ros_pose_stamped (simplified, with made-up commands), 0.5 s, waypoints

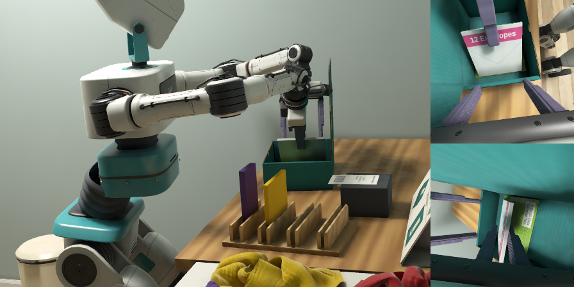R 497 107 102, 2 60 -80, -3 -80 -60, 24. L 498 226 89, -1 -36 -93, -100 4 0, 100. Base. Camera 558 -1783 552, -16 96 -23, 99 14 -8
right_pose: {position: {x: 0.4968, y: 0.1072, z: 0.1024}, orientation: {x: -0.949, y: 0.016, z: -0.006, w: 0.315}}
right_gripper: {position: 0.0239}
left_pose: {position: {x: 0.4977, y: 0.2258, z: 0.0891}, orientation: {x: 0.681, y: -0.710, z: 0.126, w: 0.129}}
left_gripper: {position: 0.0996}
base: {forward: 0.0000, left: 0.0000, turn_left: 0.000}

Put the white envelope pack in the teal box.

right_pose: {position: {x: 0.4963, y: 0.0514, z: 0.0497}, orientation: {x: -0.949, y: 0.017, z: -0.006, w: 0.315}}
right_gripper: {position: 0.0499}
left_pose: {position: {x: 0.4969, y: 0.2261, z: 0.0794}, orientation: {x: 0.683, y: -0.710, z: 0.121, w: 0.125}}
